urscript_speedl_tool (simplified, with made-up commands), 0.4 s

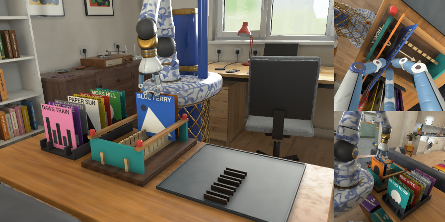R -62 274 1109, 6 100 5, -49 7 -87, 15, tips 0 -16 146, 13 8 146, -13 8 146. Base. Camera 502, -1 30 95, 100 4 0

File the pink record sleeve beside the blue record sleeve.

speedl(in_tool([-0.025, -0.007, -0.079, 0.00, 0.00, 0.00]), a=5)
rq_move(227)
set_thumb([0.000, 0.000, 0.000])
set_index([0.000, 0.000, 0.000])
set_middle([0.000, 0.000, 0.000])
set_base([0.000, 0.000, 0.000])
